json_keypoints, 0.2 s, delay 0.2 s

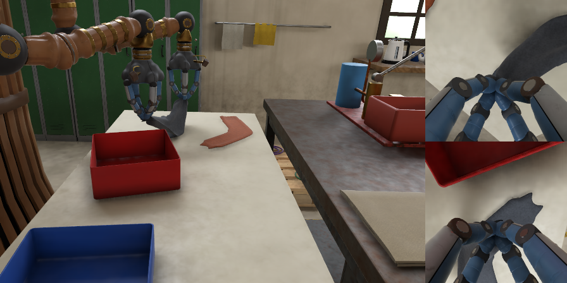R 384 163 121, 0 0 -100, -77 64 0, 1, tips 0 -10 178, 7 1 180, -2 11 176, -13 2 178. L 454 457 121, 0 0 -100, 27 -96 0, 4, tips 0 11 179, 12 -1 179, -1 -13 180, -10 -1 178. Camera 740 -857 442, -11 92 -36, 99 13 3
{"right": {"points": [384.2, 163.3, 240.6, 392.0, 156.0, 120.6, 376.0, 169.4, 120.6], "thumb": [0.0, -9.9, 178.2], "index": [7.0, 1.1, 179.7], "middle": [-1.6, 10.5, 176.4], "ring": [-13.0, 1.8, 177.9]}, "left": {"points": [454.4, 457.1, 240.5, 457.2, 445.5, 120.5, 450.7, 468.3, 120.5], "thumb": [0.0, 10.6, 178.6], "index": [12.0, -0.6, 179.4], "middle": [-0.6, -12.7, 180.0], "ring": [-10.3, -0.7, 178.4]}}

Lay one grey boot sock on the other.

{"right": {"points": [357.6, 168.3, 188.8, 365.3, 161.6, 68.8, 349.9, 174.4, 68.8], "thumb": [0.0, 18.7, 157.4], "index": [-34.2, 0.3, 142.6], "middle": [0.1, -25.8, 146.6], "ring": [27.4, 0.5, 145.9]}, "left": {"points": [428.2, 463.0, 188.8, 430.4, 453.0, 68.8, 424.9, 472.3, 68.8], "thumb": [0.0, -18.8, 156.6], "index": [-31.1, -0.1, 143.9], "middle": [0.0, 31.4, 143.6], "ring": [29.1, 0.2, 145.0]}}
